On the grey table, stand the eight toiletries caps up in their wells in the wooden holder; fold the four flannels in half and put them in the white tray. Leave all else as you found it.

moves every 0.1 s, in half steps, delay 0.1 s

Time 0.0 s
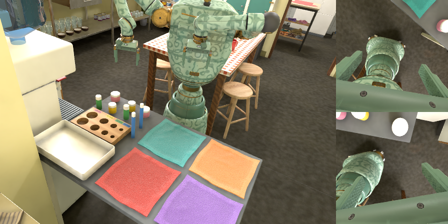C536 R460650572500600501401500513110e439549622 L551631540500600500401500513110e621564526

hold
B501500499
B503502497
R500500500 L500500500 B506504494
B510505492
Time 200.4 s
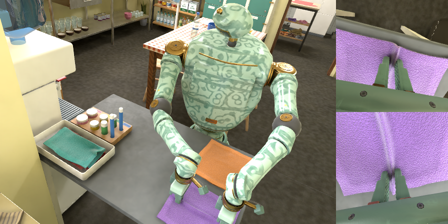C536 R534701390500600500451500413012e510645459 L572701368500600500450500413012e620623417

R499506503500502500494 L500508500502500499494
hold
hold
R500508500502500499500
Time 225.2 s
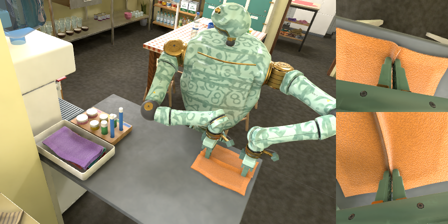C536 R570701451501600499450500413004e500655469 L607701429500600500451500413004e671613422

hold
R497494499 L501496502
R497484499 L501484502
R499470498 L501470502
R500456500 L500456500
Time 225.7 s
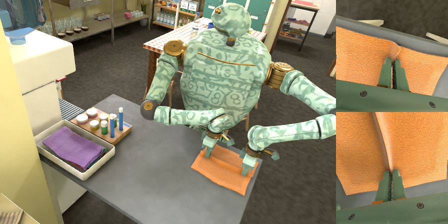C536 R569699451500600499450500413004e500654468 L607699429500600500451501413004e671612422

R499442498 L500444500
R498436494502498499500 L497438497
R492432490e495448476 L491434493
R486434486e492450479 L487436488
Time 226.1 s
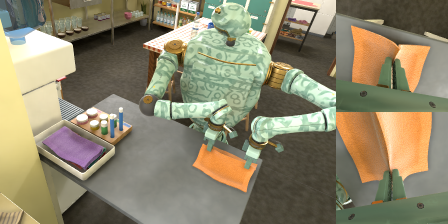C536 R569689450500600499450500413004e499644463 L607689428500600500451500413004e674606424

R481440477501498502500e487450483 L482440481498498501500
R474444469499494503500e483452489 L478444476496494501500
R469450462496492501500e479460495 L473448472496494501500
R463454458496492501500e478466499 L469454469498494501500
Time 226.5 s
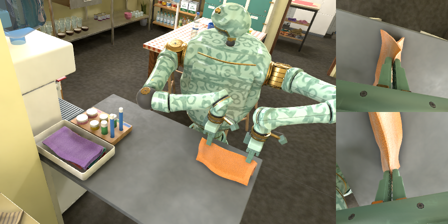C536 R564674444499600499453499412004e496634459 L603674424500600499453499412004e673599424

R462456454497494503500e481470501 L466456466498492501500
R462458454497494503500 L465458464497492503500
R459462453496492501500 L465462462497494503500
R459468451496492501500 L464468460496494501500
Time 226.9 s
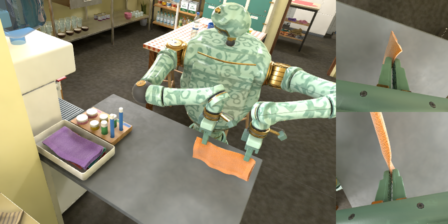C536 R557666435498600497457497410004e491627459 L596666417499600498457497410004e667594423

R456474450496494501500 L461472457494494502500
R455478448496494501500e489498504 L458476456494492502500
R453484447494494502500e491506505 L457484454494494502500
R453490447494494502500e493508505 L457490454494494502500
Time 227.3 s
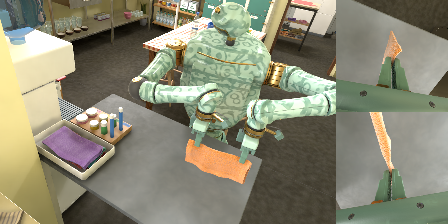C536 R547659423498600495462494408004e488624460 L587659406498600495462494408004e660591420

R453494447494496502500e497510503 L457494452494494502500
R453496447494496502500e501512502 L457494452494494502500
R452496445495494504500e503512501 L455494453
R452496445495494504500e508510499 L456496455494496502500
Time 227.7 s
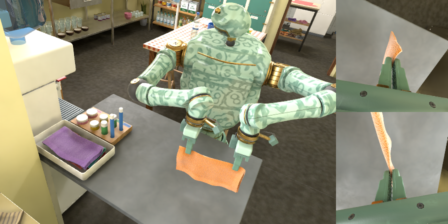C536 R537658411497600492465491407004e487626461 L577658396497600492465491407004e650591418

R453496447496496501500e510512498 L457496452494494502500
R455496448494496502500 L457494454494494502500
R460496455494496502500 L462496461496496501500
R467496461496496501500 L469496467496496501500
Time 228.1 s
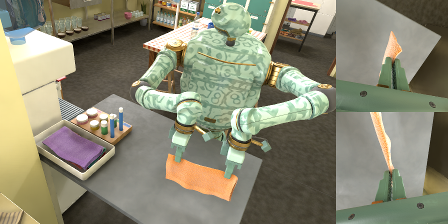C536 R527657399496599489469488406004e489628460 L568657386497599489468489406004e638592417

R477496472496496501500 L478496474496496501500
R485498482 L485498482496498501500
R492498490 L493498492
hold
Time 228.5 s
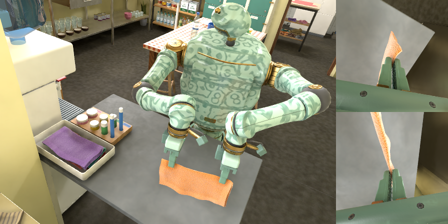C536 R522657394496599488470487405004e491628460 L563657381496599487470487405004e631593417

hold
hold
hold
B501497495
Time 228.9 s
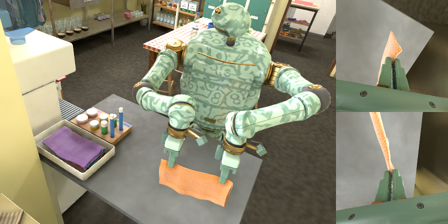C536 R522656393496599487470487405004e491628459 L563657381496599487470487406004e631593417

B503492484
B505485470
B507479457
B508473446
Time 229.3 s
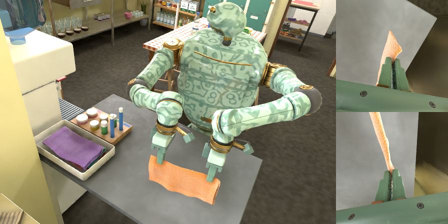C536 R512656396495599488466487407004e485628464 L553657382495599488466487407004e622593415

B509469437
B510465430
R499498503498500501500 B511463426
B511463425
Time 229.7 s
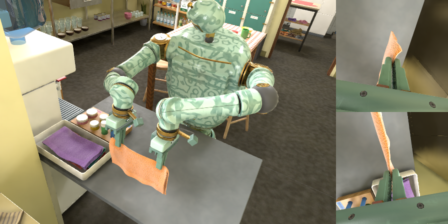C536 R474656413493599489450487414004e460628484 L512657391493599489450487415004e586593411

B510464427
B510465431
B509468437
B508473446
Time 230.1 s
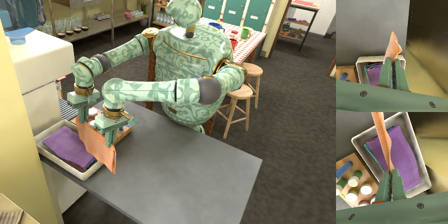C536 R434656442490599490433486427004e435628515 L466657412491599490432487427004e543593416

B507479457
B505485470
B503492484
hold
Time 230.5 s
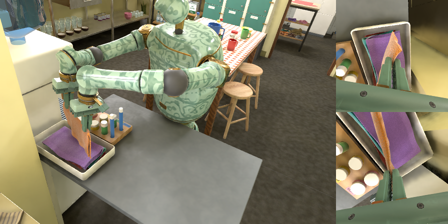C536 R412657465489599491423486437004e424628535 L439657431490599491423487438004e518593423

hold
hold
hold
hold
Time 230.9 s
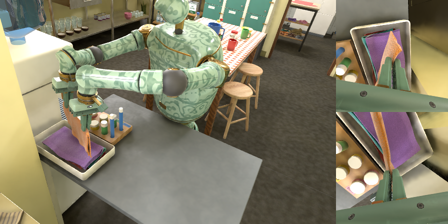C536 R412656464489599491423486437004e424628536 L440657431490599491423486438004e516593423

hold
hold
hold
hold
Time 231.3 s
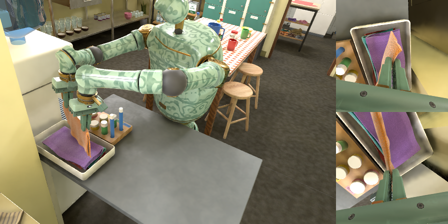C536 R412656465489599491423486437004e423628537 L439657431490599491423487438004e516593423

hold
hold
hold
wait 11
R493500492497496503500 L496498495497496503500
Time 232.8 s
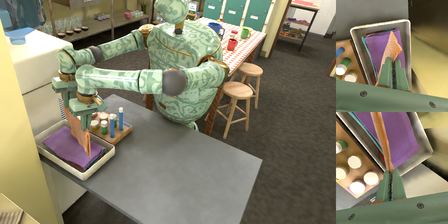C536 R412656465489599491423486437004e424628536 L439657431490599491423487438004e516593423

R482500481495492504500 L492498490495492504500
R471500468492486507500 L487500481492486507500
R463500458489482510500 L485500476489482510500
R459500453487480511500 L483500476487480511500
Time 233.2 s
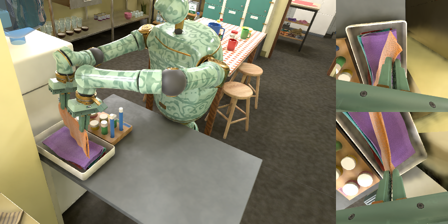C536 R408657460487598488428482433004e426629534 L438657429487598487427482434004e516593424

R459500451487480511500 L480498475487480511500
R461500451488480513500 L480498475487480511500
R461498452486480514500 L483498476489480510500
R464500454485478512500 L484500480489478510500
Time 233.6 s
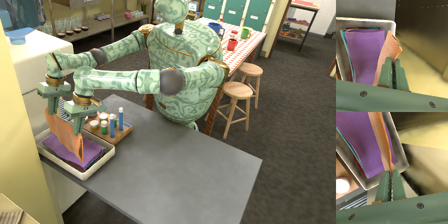C536 R400657450483596478440472425004e430627528 L433657423482596477440471426004e514593425

R467502457485478512500 L486504484487478511500
R478514470490486508500 L490516489492486507500
R488528485497494503500 L495528493
R500536500 L501536504500498500500
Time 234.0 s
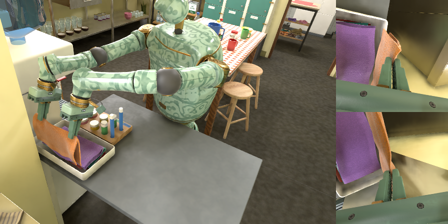C536 R393659442481593468452462421004e432624524 L430659419480592467453462421004e512595427

R507536512503498501500 L507538514501498497500
R513534523504498499500 L513534523503500497500
R517530528505498496500 L517530528508500497500
R518528532507500495500 L519530529508498497500
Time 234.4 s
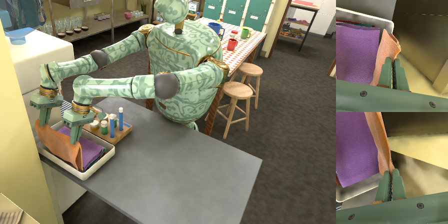C536 R394667443481593469453464419004e432629526 L431667422482593468453463420004e511599426

R518528532507500495500 L518528532508498497500
R518526532507500495500 L518526532507500495500
R520526531507500495500 L521528533507500495500
R518526532508500497500 L520528531507500495500
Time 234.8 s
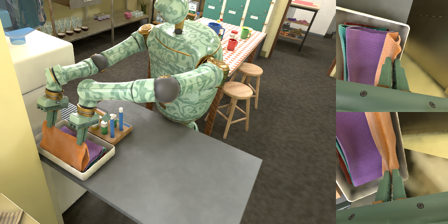C536 R398673450484595473452469418004e430636531 L435673428484595473452469418004e511602425

R521528533507498495500 L520526531509500495500
R519526534509498495500 L519526534509500495500
R518524532509500495500 L518526532509498495500
R521526533509500495500 L521526533509500497500
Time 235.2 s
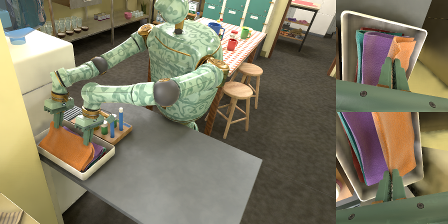C536 R401679456487596477452474417004e429642537 L439679434487597478451474417004e512604425

R521524533509500495500 L521524533509500497500
R516518526508500497500 L516518526507500495500
R511512519506500498500 L511512519505500496500
R506506511 L507506512
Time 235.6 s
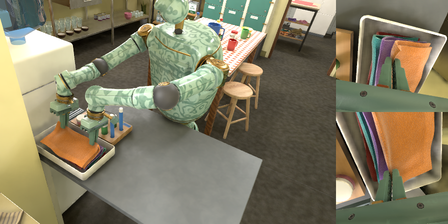C536 R405684463490598483451480415004e429646541 L443684441490598484451481415004e512607424

hold
R503498501501500497500
hold
hold
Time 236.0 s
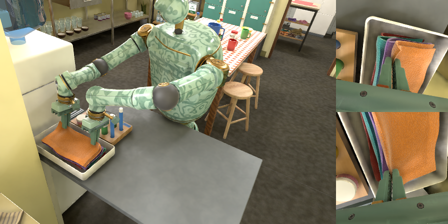C536 R406685464491598485450482415004e428647541 L443685443491598485451483415004e512608424

R501498502502500499510 L503498503502500499510
R501498504504500499517 L503498503504500499517
R504498505508500497500 L504498505505500496500
R504500505508500497507 L505498507507500495507
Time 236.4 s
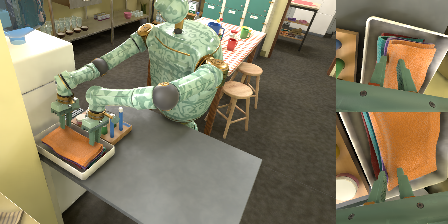C536 R406685465492599486450484415021e428646541 L444685443492599486450484415021e512608424

R504500505505498496500 L502498506508500497500
R502498506505500496500 L503498503506500498500
R503496501504500499500
hold
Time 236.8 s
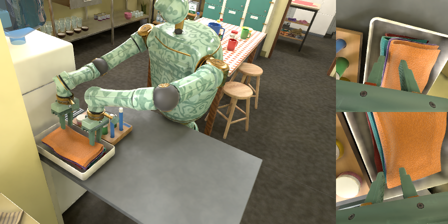C536 R407685466495599491450489414028e429645539 L444685444494599491450489414028e512609424

R501500502
hold
R501496502500500500503 L501496502500500500503
R501486502 L501486502
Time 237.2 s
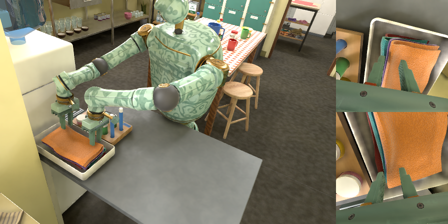C536 R407685466494599491450490414028e429645539 L444685444494599491450489414028e512609424

R501472504501500497505 L503474503501500497505
R503456503503500497500 L505458502503500497500
R504444500503500497511 L506444498503500497511
R509438495 L506438493504500499500
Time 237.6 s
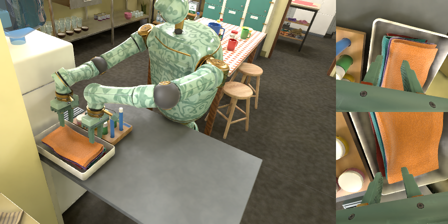C536 R407681466495600492450491414036e428642538 L445682444496600492450491414036e513605424

R509442490502500499509 L509440488502500499509
R510442486 L510442486
R509440484500500500509 L509442484500500500509
R509442484 L510442486
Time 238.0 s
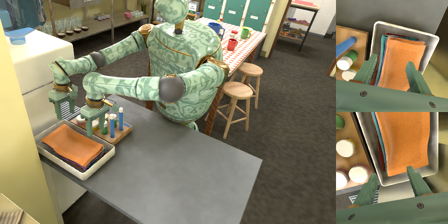C536 R408669465496600494450493414056e426634535 L446669442496600494450493414056e516598422

R510444486500500500505 L510442486500500500505
R509454488 L508452486
R505464492 L505466490
R502482495 L503482497
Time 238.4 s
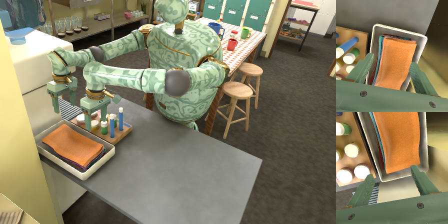C536 R410656461496600494450493414070e427626531 L448656439496600494450493414070e519591422

hold
hold
R501498502
B499500501
B493502509
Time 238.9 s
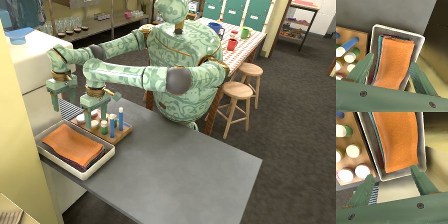C536 R410654460496600494450493414070e427624530 L448654438496600494450493414070e520590422

B481505524
B468508541
B458510554
B451512562
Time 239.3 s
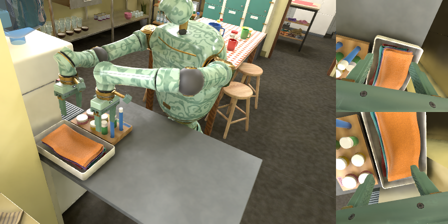C536 R419654456497600494454493411070e435624526 L458654436497600494454493412070e535590423

B447513567
B448512566
B453511560
B463509548
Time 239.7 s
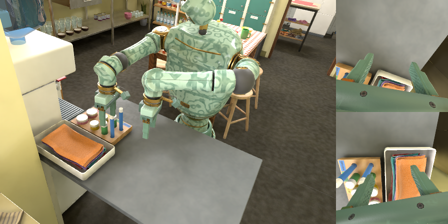C536 R464654443498600493474493404070e461624515 L506654432498600493474493404070e579590434

B473507534
B486504517
hold
hold
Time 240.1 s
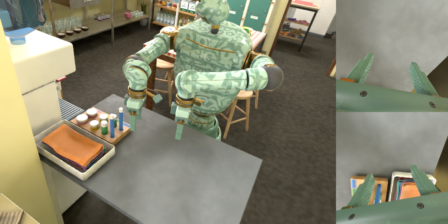C536 R487653441498600493484493401070e476624512 L530653434498600493484493402070e602590444

hold
hold
hold
hold
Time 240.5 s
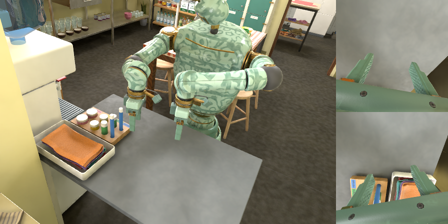C536 R486654441499600493484493402070e476624512 L529654433499600493484493402070e602590444

hold
hold
hold
hold
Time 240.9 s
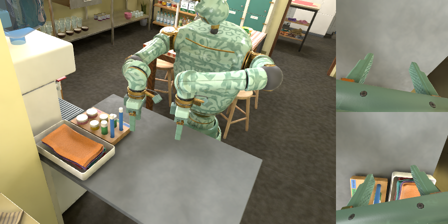C536 R486654441499600493484493402070e476624512 L529654434499600493484493402070e602590444

hold
hold
hold
hold
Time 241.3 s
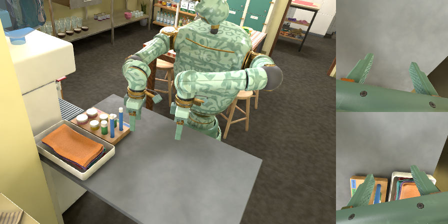C536 R486654441499600493484493402070e476624512 L529654434499600493484493402070e602590444

hold
hold
hold
hold
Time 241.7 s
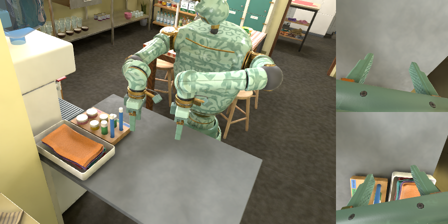C536 R486654441499600493484493402070e476624512 L529654434499600493484493402070e602590444

done
